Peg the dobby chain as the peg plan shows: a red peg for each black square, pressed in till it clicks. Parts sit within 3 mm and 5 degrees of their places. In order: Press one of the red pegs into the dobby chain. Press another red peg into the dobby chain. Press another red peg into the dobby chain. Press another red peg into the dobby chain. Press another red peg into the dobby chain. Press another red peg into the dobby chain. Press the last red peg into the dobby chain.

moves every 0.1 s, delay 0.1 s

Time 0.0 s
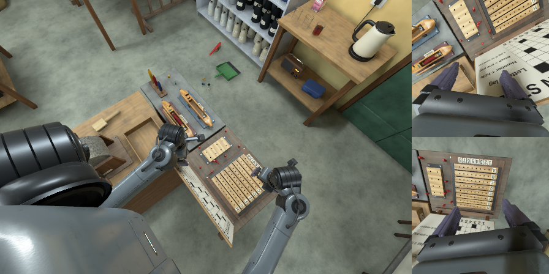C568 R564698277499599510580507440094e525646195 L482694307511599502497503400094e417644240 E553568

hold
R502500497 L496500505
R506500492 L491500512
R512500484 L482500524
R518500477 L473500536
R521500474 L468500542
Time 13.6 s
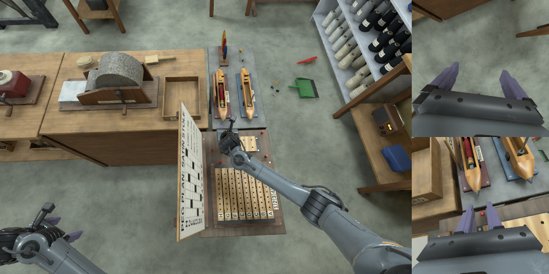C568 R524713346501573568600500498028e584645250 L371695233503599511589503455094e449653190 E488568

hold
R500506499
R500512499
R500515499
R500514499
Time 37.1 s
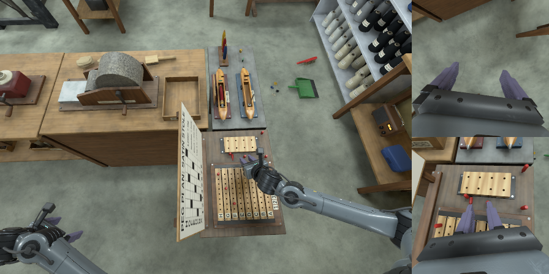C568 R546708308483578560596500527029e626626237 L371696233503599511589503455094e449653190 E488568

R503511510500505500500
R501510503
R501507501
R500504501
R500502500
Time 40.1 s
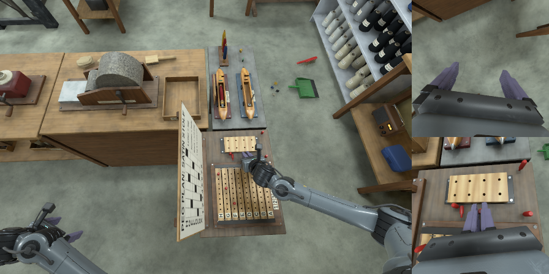C568 R547714312487578561598500521010e623629237 L372696233503599511589503455094e449653190 E488568

R487488467500493500500
R483493456500492500500
R482499453500491500500
R484503459500491500500
R489505472500493500500
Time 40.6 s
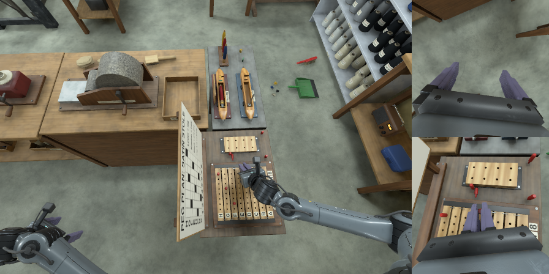C568 R539710292478578558594500535010e626627232 L371696233503599511589502455094e449653190 E488568

R494505485500496500500
R498505494
R499504499
hold
R500501501
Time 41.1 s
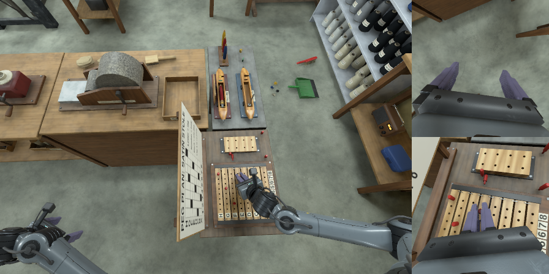C568 R537712286475578557592500540010e626628231 L371696233503599511589503455094e449653190 E488568

hold
hold
hold
R500503500
R500506500
R500508500
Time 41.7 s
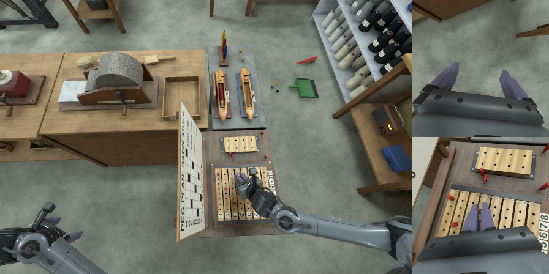C568 R537713286475578557592500540010e625629231 L371696233503599511589503455094e449653190 E488568

R500508500
R501508500
R500510500
R500510500
R500509500
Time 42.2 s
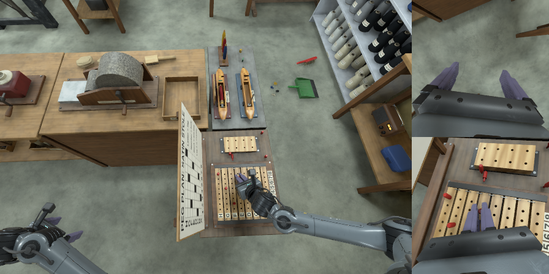C568 R537717286475578558592500539010e624630231 L372696233503599511589503455094e449653190 E488568

R500503500
R500499500
hold
hold
R500498500500500500511
hold
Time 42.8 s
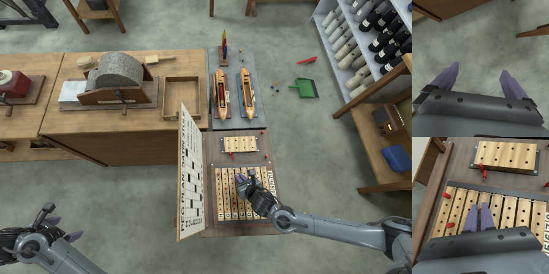C568 R537717286475578557592500540010e624630231 L371696233503599511589503455094e449653190 E488568

hold
hold
hold
R500501499
R500499499
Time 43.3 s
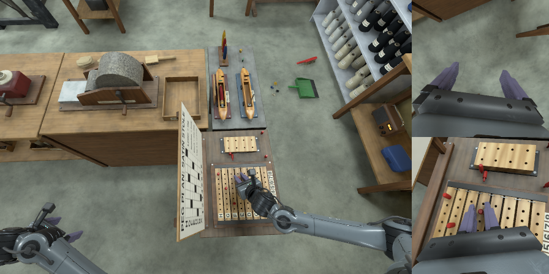C568 R537717286475578557592500540021e624630231 L371696233503599511589503455094e449653190 E488568

R500490500
R501481502
R505480508500502500500
R510484516501504500508
R516489528501506500500
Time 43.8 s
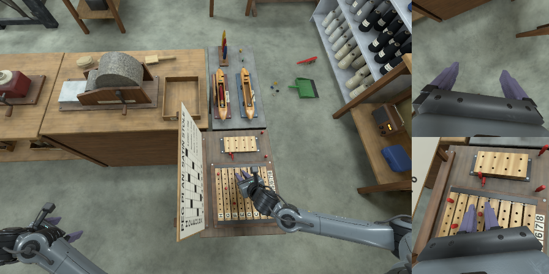C568 R539709290477578559593500537021e627626232 L371696233503599511589503455094e449653190 E488568

R523494538500508500500e506492507
R526497543500509500500
R527499543501509500500
R526500543501509500500
R526500543501508500500
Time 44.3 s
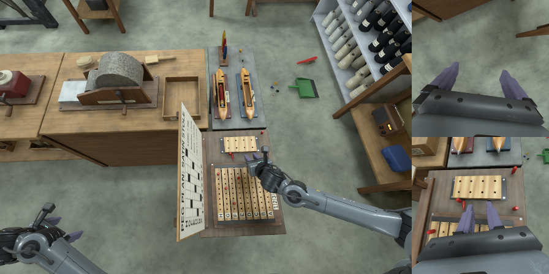C568 R553707312487577563598499521029e629623237 L371696233503599511589503455094e449653190 E488568

R526499543501508500500
R526500543501509500500
R526500543501509501500
R525500542501508501500
R523503537501508500500
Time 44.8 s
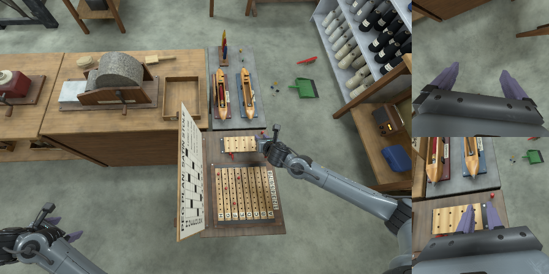C568 R567707336496576565600500505029e626624243 L371696233503599511589503455094e449653190 E488568

R518506530502508500500
R511509518502506500500
R506510508501504500500
R502509503
R500507501
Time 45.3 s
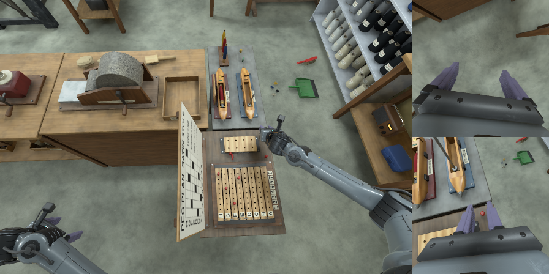C568 R572712345503574567600500496029e620627246 L372696233503599511589503455094e449653190 E488568

R500505500
hold
R500501500
hold
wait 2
R500506499
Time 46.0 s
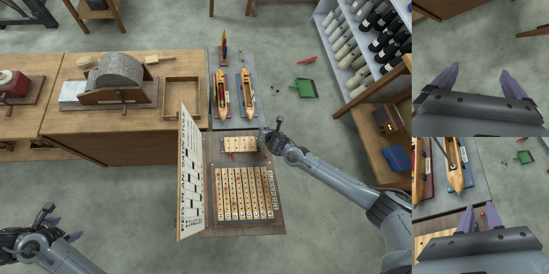C568 R572713346503574567600500496029e620628247 L371696233503599511589503455094e449653190 E488568

R500512499
R499515499
R499514500
R500510500
R501506500
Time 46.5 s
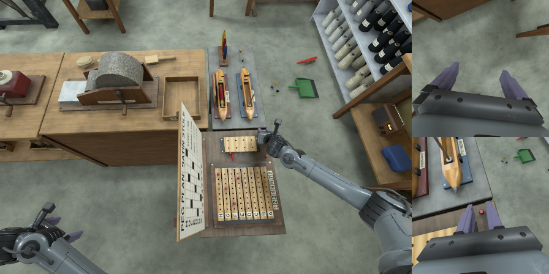C568 R572720345503574567600500496029e616630247 L371696233503599511589503455094e449653190 E488568

hold
R500501500
R500500500500500500471
hold
hold
hold
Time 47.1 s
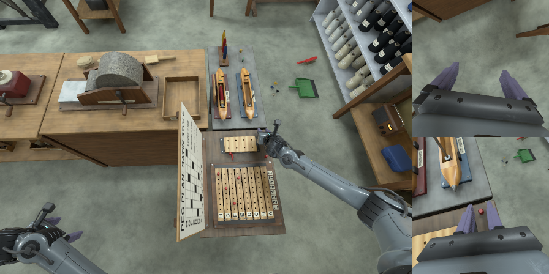C568 R572720345503574567600500496019e616631247 L371696233503599511589503455094e449653190 E488568

hold
hold
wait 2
R500488500
R499476499
R498475493500498500500
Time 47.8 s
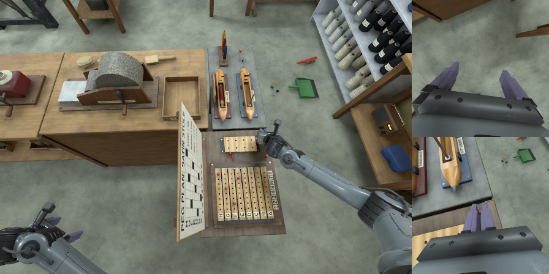C568 R572717345503574567600500496010e619629247 L371696233503599511589503455094e449653190 E488568

R494481483499496500500
R489488469499495500500
R485493459500494500500
R483498453500493500500
R482500452500493500500e511495482
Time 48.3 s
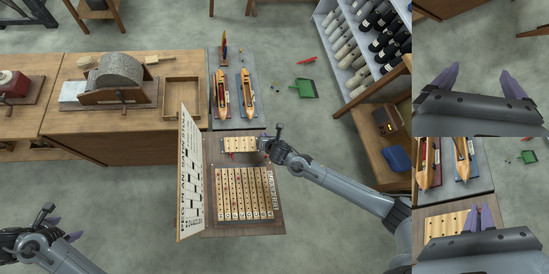C568 R567709330497575567600500504010e628622240 L371696233503599511589502455094e449653190 E488568

R482500452500493500500
R482501452500493500500
R483500452500493500500
R483500452500493500500
R482501452500493500500
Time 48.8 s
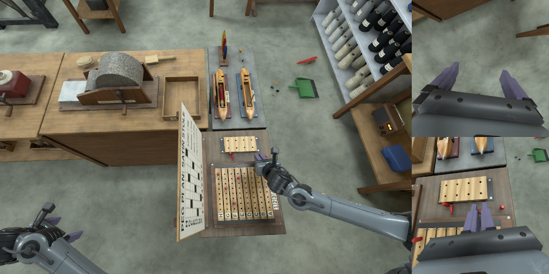C568 R558709303488575565598500518010e632621232 L371696233503599511589503455094e449653190 E488568

R482501453500493500500
R483501453501493500500
R483501454501493500500
R485502460501493500500
R488503468501493500500
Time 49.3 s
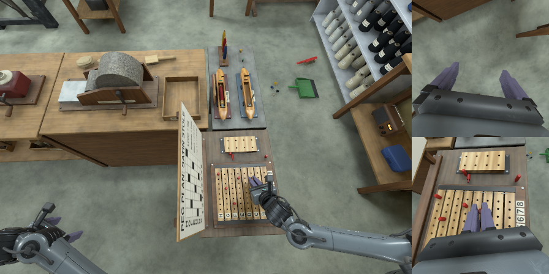C568 R548709277479574563595500531010e631624223 L371696233503599511589503455094e449653190 E488568

R493504480500495501500
R497505490500497501500
R499505497
R499504499
R500503500
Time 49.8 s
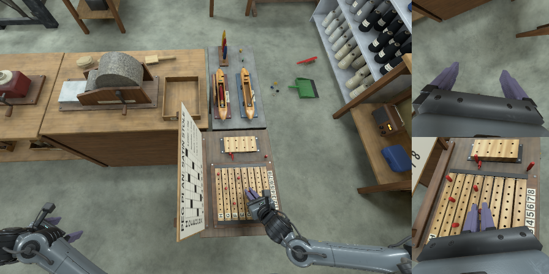C568 R546711270475574562593500537010e630624221 L371696233503599511589503455094e449653190 E488568

hold
R500500501
hold
hold
hold
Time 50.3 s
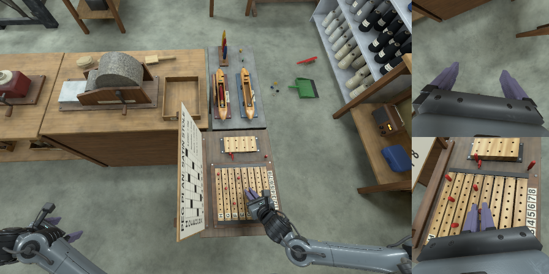C568 R546712270475574562593500537010e630625221 L371696233503599511589503455094e449653190 E488568

R500503500
R500506501
R500507501
R499506500
R500504499
R500503500
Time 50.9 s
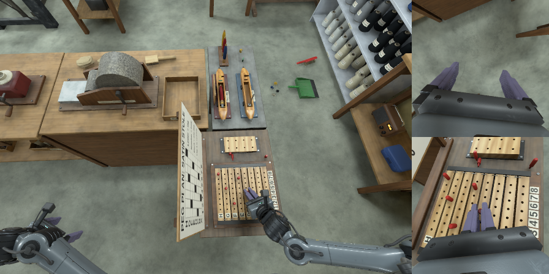C568 R546715270475574562593500537010e629626221 L372696233503599511589503455094e449653190 E488568

hold
hold
hold
R500505500
R500509500
R500510500
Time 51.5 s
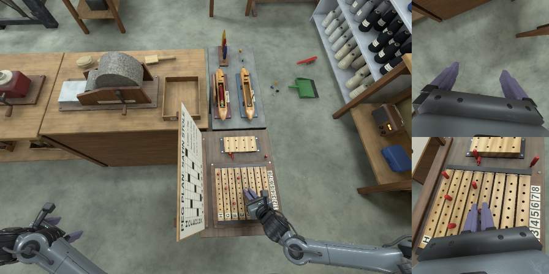C568 R546716270474573563593501537010e629626220 L372696233503599511589503455094e449653190 E488568

R500510500499500499500
hold
hold
R500503500
R500499500
hold
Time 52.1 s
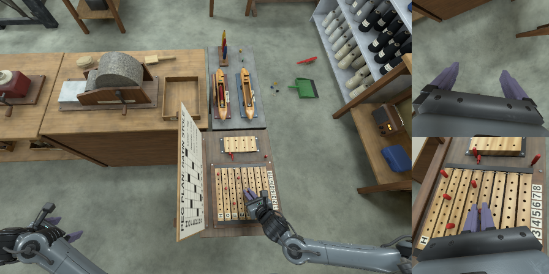C568 R546717270475574562593500537010e628627221 L371696233503599511589503455094e449653190 E488568

hold
hold
R500499500500500500511
hold
hold
hold
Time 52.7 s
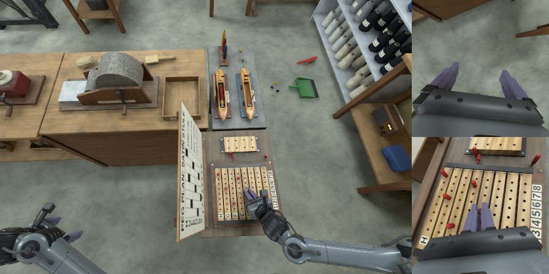C568 R546717270475574562593500537021e628627221 L371696233503599511589503455094e449653190 E488568

R500498499
R500490499
R501482501
R506480508500503500500
R511484517499506500508
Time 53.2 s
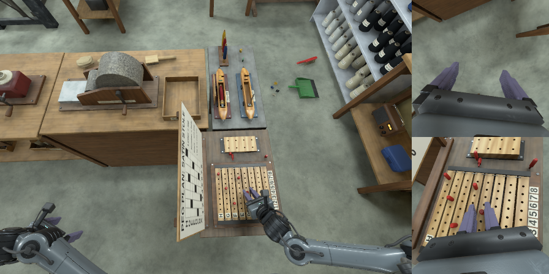C568 R546711270475574562593500537021e631624221 L372696233503599511589503455094e449653190 E488568

R518490530498509500500
R525494541498511500500
R530497545498512499500
R530499544498512499500
R529499544498512500500
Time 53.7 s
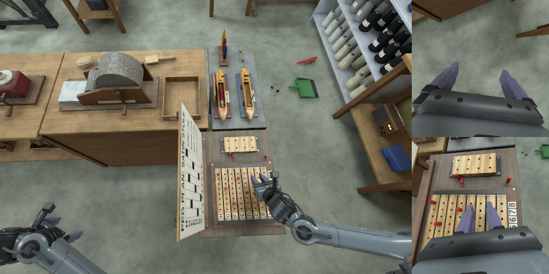C568 R558707290488576563598500518029e635618229 L372696233503599511589503455094e449653190 E488568

R529500544499512500500
R527503541499512500500
R523506536499512500500
R516509524500509499500
R508510512500505500500
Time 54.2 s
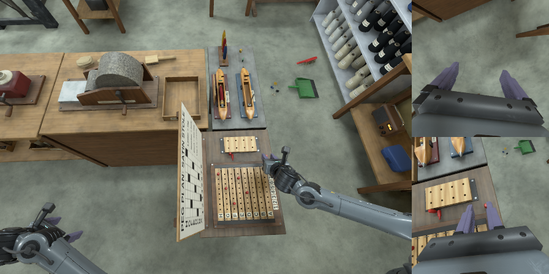C568 R572709312502577563600500496029e633618235 L371696233503599511589503455094e449653190 E488568

R503510504
R500507501
R499505500
hold
hold
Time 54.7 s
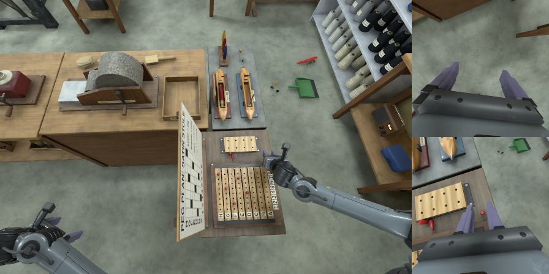C568 R573713313504578563600501493029e632620235 L371696233503599511589503455094e449653190 E488568

hold
R501506500
R501513500
R500515499
R499514499
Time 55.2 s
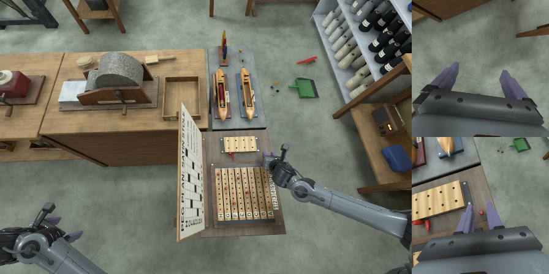C568 R574717313504578563600501493029e630622234 L371696233503599511589503455094e449653190 E488568

R500511500
R500506500
R500502500
hold
R500500500500501499471
